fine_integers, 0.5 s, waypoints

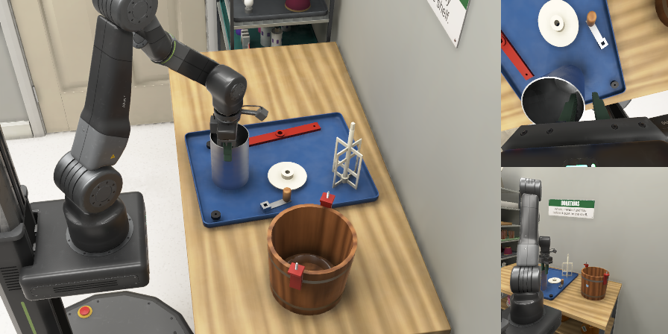R 405 168 954, -1 0 -100, -20 -98 0, 29. Base. Camera 255 -1119 2204, 11 69 -71, 99 -15 1
40461,16827,95379,31225,-3178,-94,2858,0,0,0

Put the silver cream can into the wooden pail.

40506,16864,94964,31300,-3182,45,0,-12,8,3
